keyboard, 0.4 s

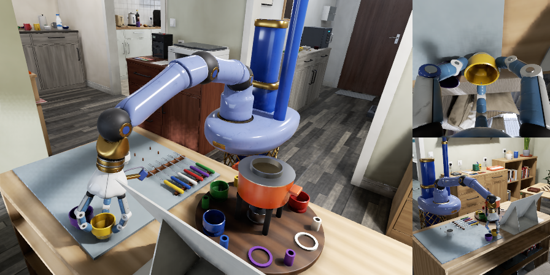R -226 479 487, -16 98 -15, 21 -11 -97, 52, tips 0 -33 146, 30 17 146, -29 17 146. Base. Camera 531, 2 44 90, 100 -6 0

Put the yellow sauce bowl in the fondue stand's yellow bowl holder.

> r21 x15 thumb 0 -1 1 index 1 1 1 middle -2 1 1
